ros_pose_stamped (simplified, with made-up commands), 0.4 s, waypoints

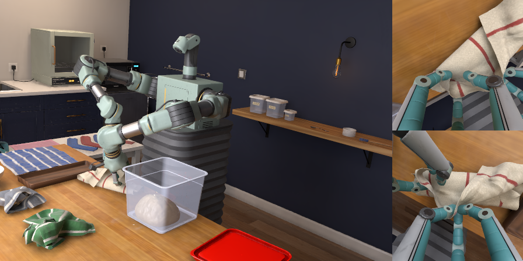R 411 -10 976, 3 24 -97, -8 -97 -24, 0, tips 0 -9 145, 6 4 143, -5 4 143. L 442 73 956, -44 -25 -86, 22 -96 17, 26, tips 0 21 147, 18 -10 147, -18 -10 147. Base. Camera 1332 1321 1579, -70 -67 -25, -70 70 9
right_pose: {position: {x: 0.4108, y: -0.0099, z: 0.9760}, orientation: {x: -0.992, y: 0.042, z: -0.011, w: 0.121}}
right_gripper: {position: 0.0000}
right_thumb: {thumb_x: 0.0000, thumb_y: -0.0093, thumb_z: 0.1447}
right_index: {index_x: 0.0061, index_y: 0.0037, index_z: 0.1435}
right_middle: {middle_x: -0.0050, middle_y: 0.0043, middle_z: 0.1433}
left_pose: {position: {x: 0.4423, y: 0.0726, z: 0.9558}, orientation: {x: 0.961, y: 0.089, z: -0.240, w: 0.110}}
left_gripper: {position: 0.0260}
left_thumb: {thumb_x: 0.0000, thumb_y: 0.0210, thumb_z: 0.1466}
left_index: {index_x: 0.0183, index_y: -0.0103, index_z: 0.1469}
left_middle: {middle_x: -0.0183, middle_y: -0.0103, middle_z: 0.1469}
base: {forward: 0.0000, left: 0.0000, turn_left: 0.000}

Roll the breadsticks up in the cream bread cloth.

right_pose: {position: {x: 0.4107, y: -0.0096, z: 0.9761}, orientation: {x: -0.992, y: 0.042, z: -0.011, w: 0.121}}
right_thumb: {thumb_x: 0.0000, thumb_y: -0.0014, thumb_z: 0.1407}
right_index: {index_x: -0.0015, index_y: -0.0014, index_z: 0.1386}
right_middle: {middle_x: 0.0015, middle_y: -0.0012, middle_z: 0.1389}
left_pose: {position: {x: 0.4457, y: 0.0764, z: 0.9545}, orientation: {x: 0.965, y: 0.089, z: -0.222, w: 0.103}}
left_gripper: {position: 0.0147}
left_thumb: {thumb_x: 0.0000, thumb_y: 0.0157, thumb_z: 0.1464}
left_index: {index_x: 0.0129, index_y: -0.0077, index_z: 0.1465}
left_middle: {middle_x: -0.0130, middle_y: -0.0077, middle_z: 0.1465}
base: {forward: -0.0003, left: 0.0001, turn_left: 0.000}
